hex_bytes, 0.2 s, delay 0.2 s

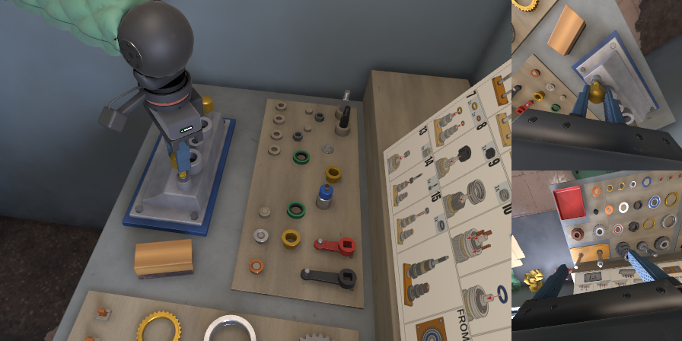R -90 201 -212, 0 100 0, 6 0 100, 110. L -113 472 433, 0 100 0, -52 0 85, 25. Base. Camera 601, 2 76 65, 100 -2 0

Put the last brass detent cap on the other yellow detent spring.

8008008008008008000007FD80487F800800800FFF800800800
